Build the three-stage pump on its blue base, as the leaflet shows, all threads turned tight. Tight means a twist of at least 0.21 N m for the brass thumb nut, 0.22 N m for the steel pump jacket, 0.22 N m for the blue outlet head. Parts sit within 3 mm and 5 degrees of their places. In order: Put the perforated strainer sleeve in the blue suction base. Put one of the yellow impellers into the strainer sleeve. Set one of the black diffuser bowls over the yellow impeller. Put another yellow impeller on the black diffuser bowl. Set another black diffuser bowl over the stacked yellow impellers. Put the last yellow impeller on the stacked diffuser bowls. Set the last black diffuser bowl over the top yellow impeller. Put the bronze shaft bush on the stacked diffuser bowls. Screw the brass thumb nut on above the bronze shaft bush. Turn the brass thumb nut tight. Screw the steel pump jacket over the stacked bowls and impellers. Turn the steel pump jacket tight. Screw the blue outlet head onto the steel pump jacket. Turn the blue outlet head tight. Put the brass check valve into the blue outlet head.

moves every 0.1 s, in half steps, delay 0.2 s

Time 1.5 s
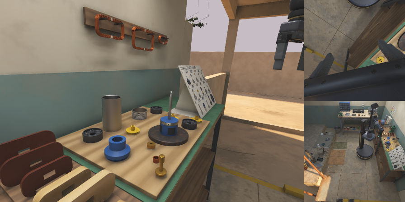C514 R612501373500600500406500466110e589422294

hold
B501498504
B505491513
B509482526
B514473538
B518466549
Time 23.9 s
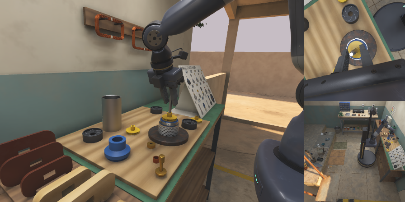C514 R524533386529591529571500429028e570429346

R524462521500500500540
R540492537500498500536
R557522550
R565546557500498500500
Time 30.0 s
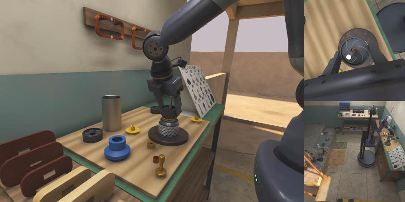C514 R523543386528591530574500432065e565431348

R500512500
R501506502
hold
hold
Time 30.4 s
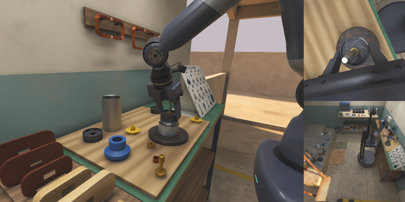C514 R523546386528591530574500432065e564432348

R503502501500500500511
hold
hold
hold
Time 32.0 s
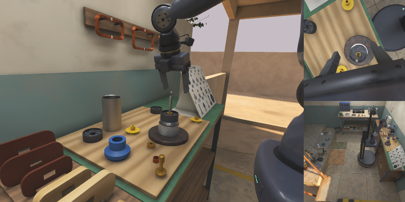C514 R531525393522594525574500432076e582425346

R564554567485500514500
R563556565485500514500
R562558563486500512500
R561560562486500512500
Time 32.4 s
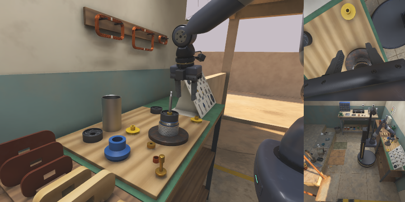C514 R545537408512598513574500432046e584425354

R556560557486500512500
R554560554488500511500
R544550544492498509500
R530538531495500507500
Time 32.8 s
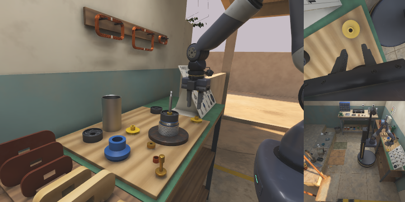C514 R557550420503600503573499432036e585430368

R516524516498500504500
R507510505
hold
hold
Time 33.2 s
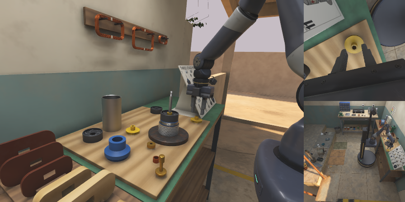C514 R562556425500600500574500433036e586433375

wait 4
R499498498
hold
hold
hold
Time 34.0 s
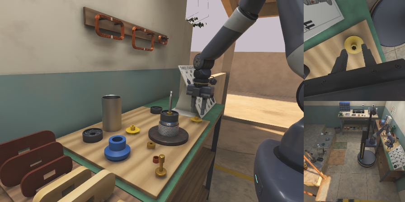C514 R562556425500600500574500432036e586433375

R500512500
R500526500
R500528500
R502524499500500500493
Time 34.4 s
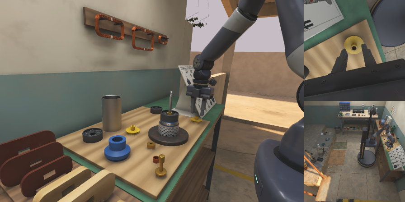C514 R562559425500600500574500432036e585434376

R502516499
R500508500
R500504500
hold
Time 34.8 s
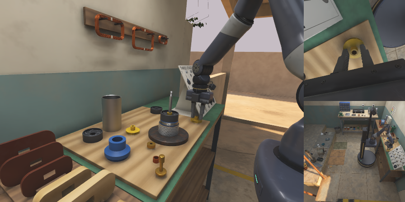C514 R562562425500600500574500432029e584436379

hold
R502498499500500500482
hold
hold
hold
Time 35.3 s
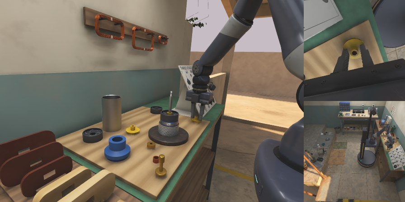C514 R562563425500600500574500432029e584436379

hold
hold
R500496500500500500492
R499474498
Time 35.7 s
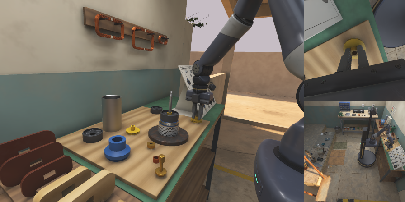C514 R562563425500600500574500432017e584436379

R497448495
R489424485500502500500
R479408475500506500500
R468404465500508500500
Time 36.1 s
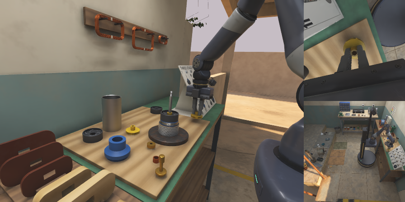C514 R560553423500600500573500432016e586431372

R458410455500510500500
R451420448498512501500
R447428441498512501500
R441434437498512501500
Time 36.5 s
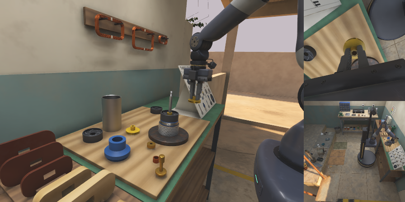C514 R551533414500600500568500427016e590425357

R437440435500514500500
R435450431500516500500
R433456428498516501500
R434468430498514501500
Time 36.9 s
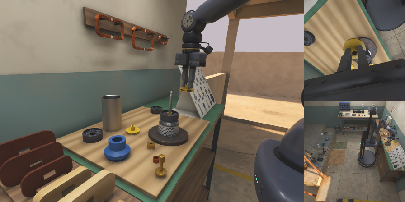C514 R537520400500600501560501420016e592423347

R438482437498514501500
R455502454498510501500
R473514474498506501500
R490512490
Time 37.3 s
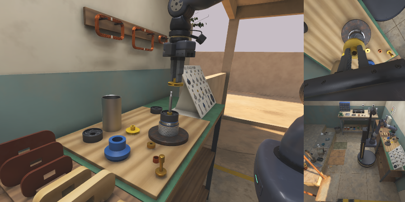C514 R525515388500600500552500415016e590422344

R498504497
hold
hold
hold
hold
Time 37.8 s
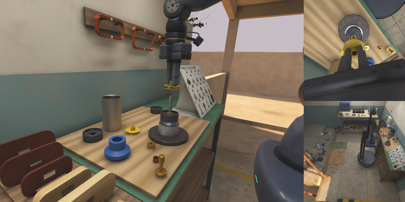C514 R523518385500600500551500414016e588423345

R502500503
hold
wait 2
R503508501500500500504
R503518501
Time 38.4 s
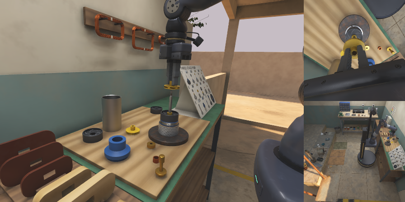C514 R523518386500600500551500414016e588423345

R503524501
R501526502
R500528500
R500530500
